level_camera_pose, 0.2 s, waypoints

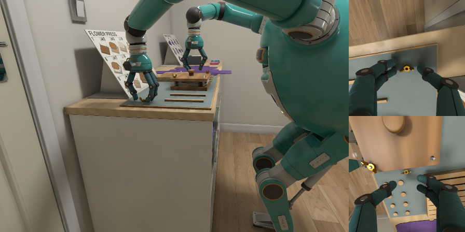R 95 131 1070, 1 100 1, -94 0 33, 42, tips 0 -30 145, 12 29 147, -12 29 147. L -121 186 733, 0 100 0, -90 0 43, 43, tips 0 30 146, 12 -29 147, -12 -29 146. Base. Camera 1016, -1 34 94, 100 4 0
R524533517501600501406500533042t500500500i500500500m500500500 L470547433500600500410500543043t500500500i500500500m500500500 B500500500

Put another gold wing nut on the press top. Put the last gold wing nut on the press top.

R524537517500600501406500534042 Lt500501500
